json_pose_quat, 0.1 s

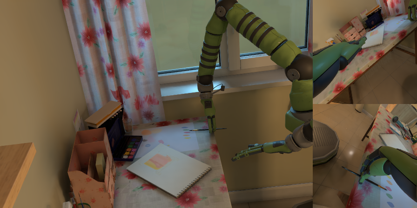R 155 -640 17, -7 -7 -100, 76 64 -10, 17, tips 14 25 146, 23 56 143, 6 57 144. L 385 -188 120, 10 -19 -98, -47 86 -21, 31, tips 63 -122 85, 27 -162 112, 4 -174 118. Camera 1421 435 1125, -57 -66 -49, -70 70 -14
{"right": {"position": [0.155, -0.640, 0.017], "rotation": [0.020, -0.419, -0.906, 0.045], "gripper": 0.017, "thumb": [0.014, 0.025, 0.146], "index": [0.023, 0.056, 0.143], "middle": [0.006, 0.057, 0.144]}, "left": {"position": [0.385, -0.188, 0.120], "rotation": [0.024, -0.248, 0.963, -0.103], "gripper": 0.031, "thumb": [0.063, -0.122, 0.085], "index": [0.027, -0.162, 0.112], "middle": [0.004, -0.174, 0.118]}}

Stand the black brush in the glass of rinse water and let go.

{"right": {"position": [0.150, -0.635, 0.016], "rotation": [0.020, -0.421, -0.906, 0.045], "thumb": [0.014, 0.024, 0.146], "index": [0.023, 0.057, 0.143]}, "left": {"position": [0.385, -0.188, 0.119], "thumb": [0.062, -0.122, 0.085]}}
